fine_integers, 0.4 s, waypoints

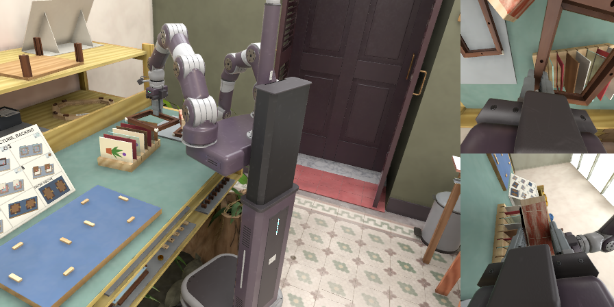R 365 -3 180, 6 100 8, -6 -7 100, 51. L 501 62 186, 0 0 -100, -18 98 0, 15. Base. Camera -789 947 786, 60 -65 -46, -71 -70 6
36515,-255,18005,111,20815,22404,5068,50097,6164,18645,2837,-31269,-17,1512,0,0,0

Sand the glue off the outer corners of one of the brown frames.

35857,566,18029,222,20771,22374,4105,49969,5956,18665,3075,-31154,21,33,6,-2,1
